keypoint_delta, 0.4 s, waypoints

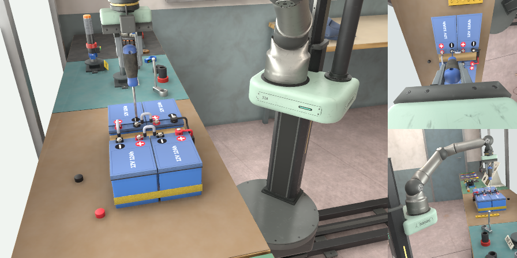R -154 263 789, 0 100 0, 97 0 25, 31. Camera 1312, 0 50 87, 100 1 0

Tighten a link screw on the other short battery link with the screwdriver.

R498499500543501493459501506
